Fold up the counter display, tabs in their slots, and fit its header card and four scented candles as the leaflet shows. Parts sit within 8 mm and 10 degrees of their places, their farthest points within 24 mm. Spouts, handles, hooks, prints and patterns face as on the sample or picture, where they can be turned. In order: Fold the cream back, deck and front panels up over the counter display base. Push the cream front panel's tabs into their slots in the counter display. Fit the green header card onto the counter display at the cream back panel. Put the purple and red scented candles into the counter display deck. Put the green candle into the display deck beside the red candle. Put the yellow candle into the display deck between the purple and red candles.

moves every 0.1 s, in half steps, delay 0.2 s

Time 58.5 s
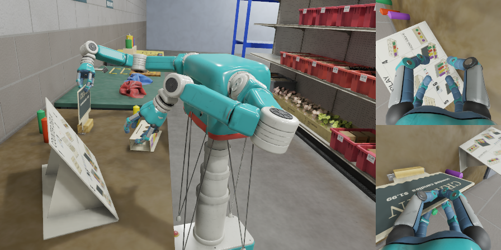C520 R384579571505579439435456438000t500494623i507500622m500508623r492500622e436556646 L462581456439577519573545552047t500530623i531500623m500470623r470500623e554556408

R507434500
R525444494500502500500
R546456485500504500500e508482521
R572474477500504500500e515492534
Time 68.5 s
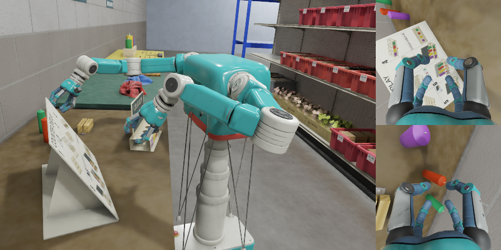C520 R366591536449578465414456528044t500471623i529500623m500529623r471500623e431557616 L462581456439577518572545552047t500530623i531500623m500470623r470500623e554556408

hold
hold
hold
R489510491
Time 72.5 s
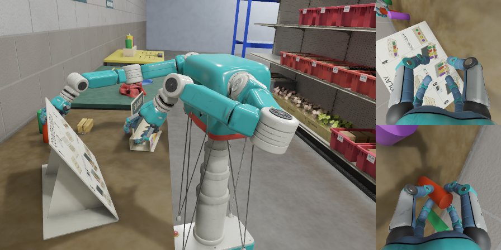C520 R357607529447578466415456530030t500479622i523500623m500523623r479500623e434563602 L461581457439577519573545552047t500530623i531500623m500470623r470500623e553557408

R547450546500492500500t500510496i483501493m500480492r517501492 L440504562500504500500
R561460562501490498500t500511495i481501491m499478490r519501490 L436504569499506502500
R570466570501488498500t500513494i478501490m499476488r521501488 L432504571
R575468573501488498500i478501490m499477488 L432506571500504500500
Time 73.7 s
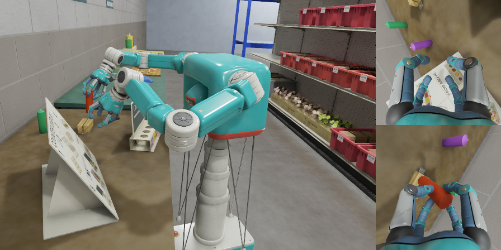C520 R394583566457579457410457510029t500479622i523500622m500522623r480500622e440552656 L419586498441577524577545545047t500530623i531500623m500470623r470500623e496569435

R568468566501486498500 L420508534501504503500
R560474556501488498500i479501490m499477489r521501489 L431512526501504503500
R548478545501492498500i479501490m499477489r521501489 L444508520
R537482536501494498500i479501490m499477488r521501488 L457504514500502500500
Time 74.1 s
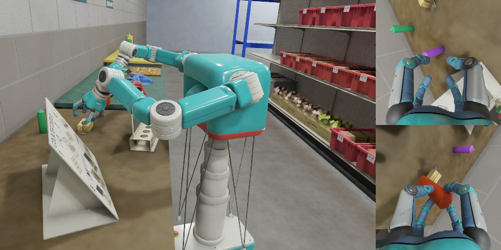C520 R410577581462580454409458502029t500479622i523500622m500522623r480500622e453544673 L401588509441577525578545544047t500530623i531500623m500470623r470500623e485567450

R523488523i479501490m499477488r521501488 L473502510
R511492509500498500500i479501490m498477488r521501488
Ri479501490m498477488r521501488 L500498500
Ri479501490m498477488r521501488
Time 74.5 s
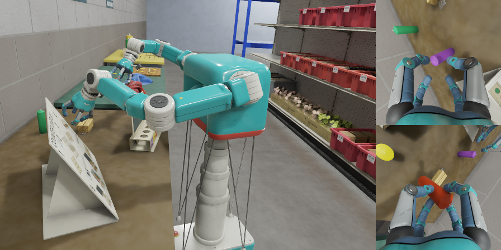C520 R418574589465581453409458497029t500479622i523500622m500522623r480500622e463537681 L391590512442577526579545542047t500530623i531500623m500470623r470500623e480565459

Ri479501490m498477488r521501488
Ri479501490m498477488r521501488 L487500502
Ri479501490m498477488r521501488 L465504505501500503500
Ri479501490m498477488r521501488 L451514508
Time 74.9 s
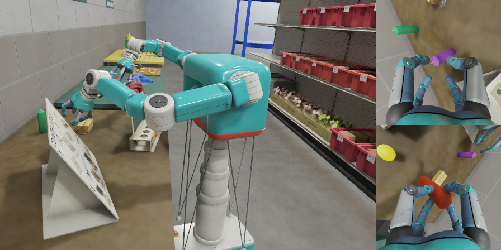C520 R418573589465581453409459497029t500479622i523500622m500522623r480500622e463537681 L391590512442577526579545542047t500530623i531500623m500470623r470500623e480565459

Ri479501490m498477488r521501488 L454528507
Ri479501490m498477488r521501488 L466538506
Ri479501490m498477488r521501488 L482544503
Ri479501490m498477488r521501488 L495546501
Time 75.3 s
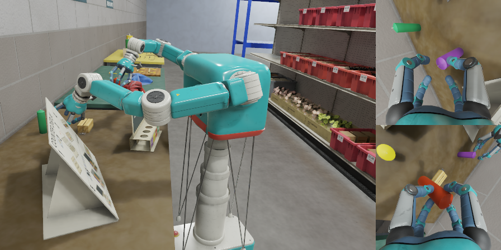C520 R418573589465581453409459497029t500479622i523500622m500522623r480500622e463537681 L381594513441576527578546543047t500530623i531500623m500470623r470500623e477563468

Ri479501490m498477488r521501488 L500542500
Ri479501490m498477488r521501488 L502530501
Ri479501490m498477488r521501488
Ri479501490m498477488r521501488
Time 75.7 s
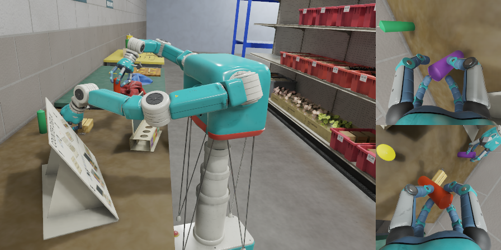C520 R418573589465581453409459497029t500479622i523500622m500522623r480500622e463537681 L378604514441576526578546543047t500530623i531500623m500470623r470500623e477567472

Ri479501490m497477488r521501488
Ri479501490m497477488r521501488
Ri479501490m497477488r521501488 Lt500492500i492500500m500508500r508500500
Ri479501490m497477488r521501488 Lt500498500i497500500m500502500r502500500
Ri479501490m497477488r521501488 Lt500493498i489500497m500510497r510500497
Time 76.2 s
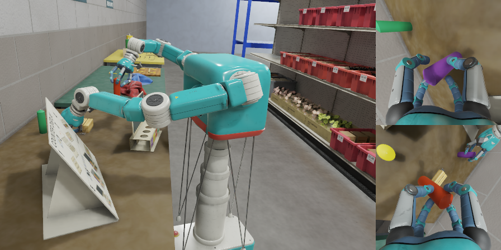C520 R418573589465581453409459497029t500479622i523500622m500522623r480500622e463537681 L378606514441576526578546543047t500530623i531500623m500470623r470500623e477568473

Ri479501490m497477488r521501488 Lt500487495i481500492m500518493r518500493
Ri479501490m497477489r521502488 Lt500483493i477500489m500523490r523500490
Ri479501490m497477489r521502488 L502498501i480500491
Ri479501490m497477488r521502488 Lt500487494i482500492m500518492
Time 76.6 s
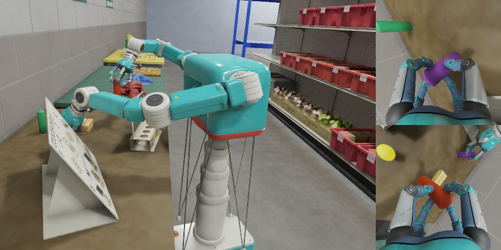C520 R418573589465581453409459497029t500479622i523500622m500522623r480500622e463537681 L379606514441576526578546543032t500523622i522500621m500478621r477500621e477568473

Ri479502490m497477488r521502488
Ri479502490m497477488r521502488
Ri479502490m497477488r521502488
Ri479502490m497477489r521502488
Ri479502490m497477489r522502488 L503486499
Ri479502490m497477488r522502488 L503464499
Ri479502490m497477488r522502488 L508442495e498484485
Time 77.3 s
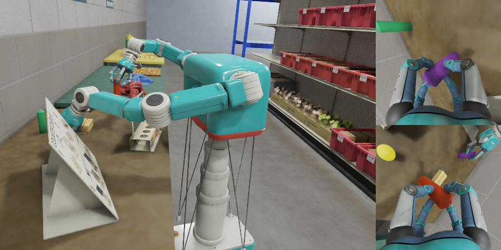C520 R418573589465581453409459497029t500479622i523500622m500522623r480500622e463537681 L379606514441576526578546543030t500523622i521500621m500479621r478500622e477568473

Ri479502490m497477488r522502488 L520432491e504488470
Ri479502490m497477488r522502487 L534430483500498500500e510486452
Ri479502490m497477488r522502487 L548430478
Ri479502490m497477488r522502487 L558428476498498499500
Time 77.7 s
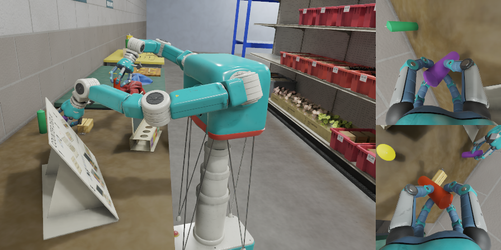C520 R418574589465581453409459497029t500479622i523500622m500522623r480500622e463537681 L381596513441576526578546543030t500523622i521500621m500479621r478500622e477565469

Ri479502490m497477488r522502487 L563426477499496497500
Ri479502490m497477488r522502487 L564422478
Ri479502490m497477488r522502487 L564422478499496497500
Ri479502490m496477488r522502487 L562422478499494497500
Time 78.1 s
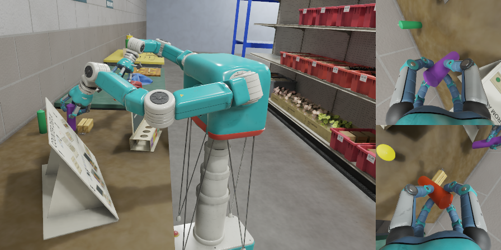C520 R418573589465581453409459497029t500479622i523500622m500522623r480500622e463537681 L392581508441577524577545544030t500523622i521500621m500479621r478500622e481561455

Ri479502490m496477488r522502487 L561424480e515474467
Ri479502490m496477488r522502487 L557432483499496497500
Ri479502490m496477488r522502487 L549442485m499517492r520501490
Ri479502490m496477488r522502487 L538450488500498500500
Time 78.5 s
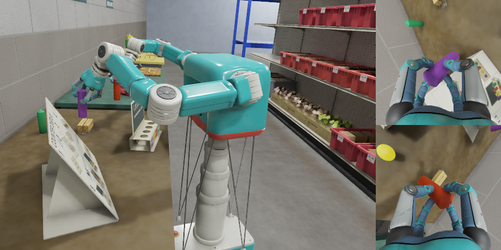C520 R418574589465581453409459497029t500479622i523500622m500522623r480500622e463537681 L406565503441578522577545546030t500523622i521500621m500479621r478500622e485554446

Rt499512494i479502490m496477488r522502487 L528460491500498500500
Ri479502490m496477488r522502487 L519474495
Ri479502490m496477488r522502487
Ri479502490m496477488r522502487
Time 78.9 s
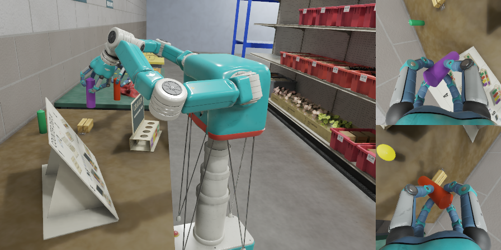C520 R418573589465581453409459497029t500479622i523500622m500522623r480500622e463537681 L415555500441578521576544548030t500523622i521500621m500479621r478500622e487549442

Ri479502490m496477488r522502487
Ri479502490m496477488r522502487 Lm499517492
Ri479502490m496477488r522502487 Li483501493m499517492r520501489 B497500500
Ri479502490m496477488r522502487 B489500500
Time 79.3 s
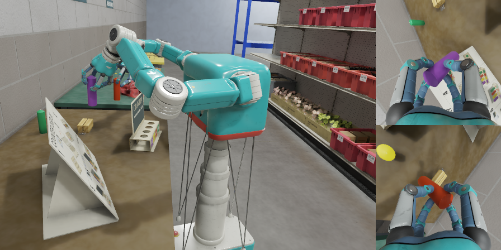C520 R418573589465581453409459497029t500479622i523500622m500522623r480500622e463537681 L415554500441578521576544548030t500523622i521500621m500479621r478500622e488549442

Ri480502490m496477488r522502487 L506494501 B477500500
Ri480502490m496477488r523502487 Li483501492m499517492r520501489 B465500500
Ri480502490m496477488r523502487 Li483501492m499517492r520501489 B455500500
Ri480502491m496477488r523502487 Li483501492m499517492r520501489 B447500500
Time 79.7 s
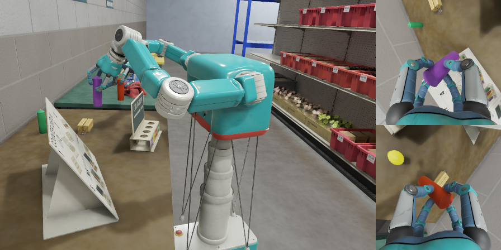C520 R425574591465581453409459497029t500479622i523500622m500522623r480500622e468537683 L422554502442578521576544548030t500523622i521500621m500479621r478500622e493549443

Ri480502491m496477488r523502487 Li483501492m499517492r520501489 B442500500
Ri480502491m496477488r523502487 Li483501492m499517492r520501489 B438500500
Ri480502491m496477488r523502487 Li483501492m499517492r520501489 B437500500
Ri480502491m496477488r523502487 Li483501492m499517492r520501489 B438500500
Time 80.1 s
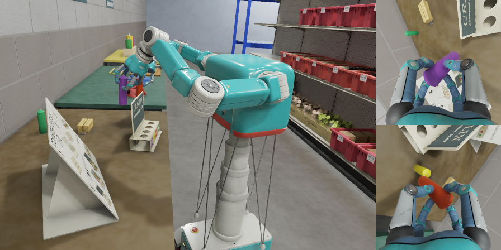C520 R448574598465581453409459497029t500479622i523500622m500522623r480500622e490537690 L445554509441578521576544548030t500523622i521500621m500479621r478500622e514549450

Rt499512495i480502491m496477488r523502487 Li483501492m498517492r520501489 B443500501
Rt499512495i480502491m496477488r523502487 Li483501492m498517492r520501489 B450500501
Ri480502491m496477488r523502487 Li483501492m498517492r520501489 B458500501
Rt499512494i480502491m496477488r523502486 Li483501492m498517492r520501489 B468500501
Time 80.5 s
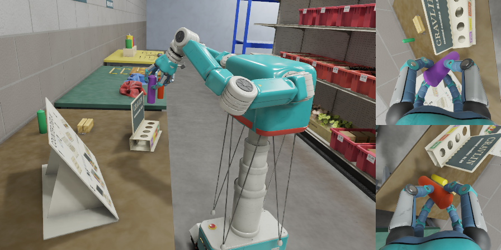C520 R473573607465581453409458497029t500479622i523500622m500522623r480500622e515537698 L470553517441578521576544548030t500523622i521500621m500479621r478500622e539549458

Rt499512494i480502491m496477488r523502486 Li483501492m498517492r520501489 B481500501
Rt499512494i480502491m496477488r523502486 Li483501493m498517492r521501489
Rt499512494i480502491m496477488r523502486 Li483501493m498517492r521501489
Rt499512494i480502491m496477488r523502486 Li483501493m498517493r521501489
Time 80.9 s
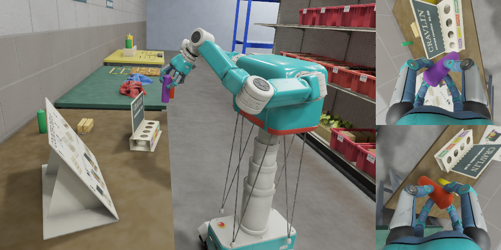C520 R484573610465581453409458497029t500479622i523500622m500522623r480500622e528537702 L481553521441578521576544548031t500523622i521500621m500479621r478500622e553549463

Rt499512494i480502491m496477488r523502486 Li483501492m498517492r521501489
Rt499512494i480502491m496477488r523502486 Li483501492m498517492r521501489
Rt499512494i480502491m496477488r523502486 Li483501492m498517492r521501489
Rt499512494i480502491m496477488r523502486 Li483501492m498517492r521501489
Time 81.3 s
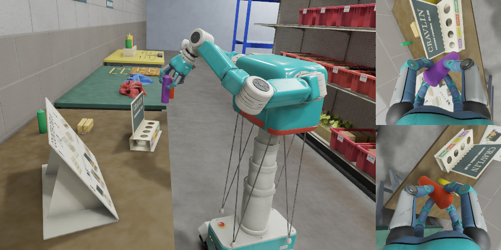C520 R484573610465581453409458497029t500479622i523500622m500522623r480500622e529537702 L481554521441578521576544548031t500523622i521500622m500479621r478500622e553549463

Rt499512494i480502491m496477488r523502486 Li483501493m498517492r521501489
Rt499512494i480502491m496477488r523502486 Li483502493m498517492r521501489
Rt499512494i480502491m496477488r523502486 Li483502493m498517492r521501489
Rt499512494i480502491m495477488r523502486 L505502499i483502492m498517492r521501489
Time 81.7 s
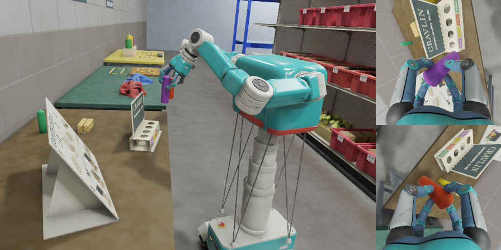C520 R483573610465581453409459497029t500479622i523500622m500522623r480500622e528537702 L481554521441578521576544548031t500523622i521500622m500479621r478500622e553549463

Rt499512494i480502491m495477488r523502486 L519520495500498500500i483502492m498517492r521502489
Rt499512494i480502491m495477488r523502486 L532542493i483502492m498517492r521502489
Ri480502491m495477488r523502486 L531564495500496500500i483502492m498517492r521502489
Ri480502491m495477488r523502486 L516578500499494497500i483502493m498517492r521502489
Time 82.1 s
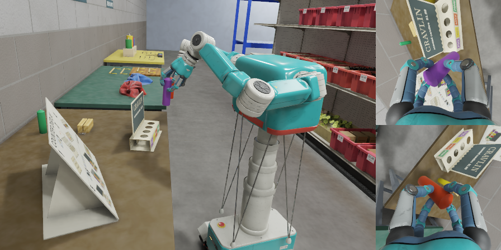C520 R483573610465581453409459497029t500479622i523500622m500522623r480500622e528537702 L483557520441578520575544549031t500523622i521500622m500479621r478500622e554550461

Ri480502491m495477488r523502486 L487582511499494497500i483502493m498517492r521502489
Ri480502491m495477488r523502486 L460578520499496497500i483502493m498517492r521502489
Ri480502491m495477488r523502486 L445566523498496499500i483502492m498517492r521502489
Ri481502491m495477488r524502486 L441554521500496500500i483502492m498517492r521502489
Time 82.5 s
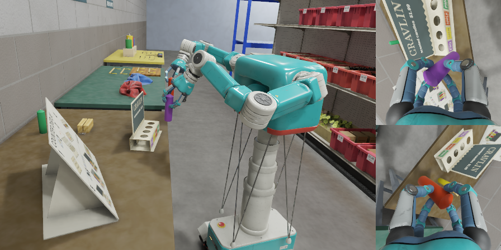C520 R483573610465581453409459497029t500479622i523500622m500522623r480500622e528537702 L483575521442579518574543552031t500523622i521500622m500479621r478500622e557559459

Ri481502491m495477488r524502486 L449542516i483502492m498517492r521502489e479524539
Ri481502491m495477488r524502486 L456536511i483502493m498517492r521502489
Ri481502491m495477488r524502486 L463530508i483502493m498517492r521502489
Ri481502491m495477488r524502486 L472520504i483502493m498517492r521502489
